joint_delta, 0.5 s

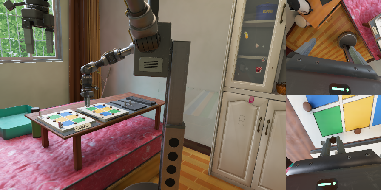R joints 66 36 -94 69 -65 -11 67, 543 -346 855, 0 0 -100, -81 59 0, 20. L joints -16 133 16 105 -72 38 123, 420 507 1311, 0 0 -100, 0 -100 0, 110. Torso joints 888. Base. Camera 45 1178 1337, 3 -97 -24, -100 -4 5

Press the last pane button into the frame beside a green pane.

R488489496470517505481481 B500500500
